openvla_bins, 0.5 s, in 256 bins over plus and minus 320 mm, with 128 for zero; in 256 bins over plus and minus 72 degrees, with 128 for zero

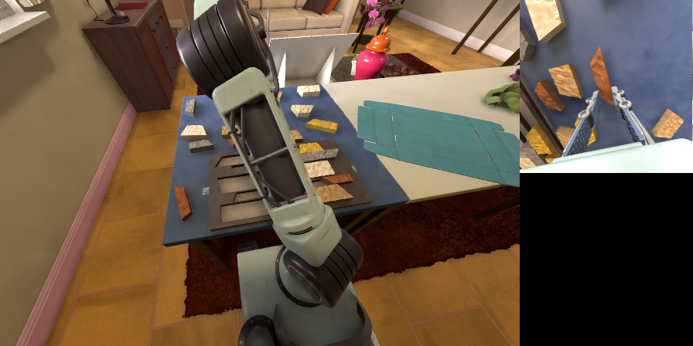R -72 -263 668, 0 59 81, -14 -80 58, 25. Base. Camera 1252, 0 -59 -81

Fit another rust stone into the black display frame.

146 154 101 128 77 59 24 128 128 128
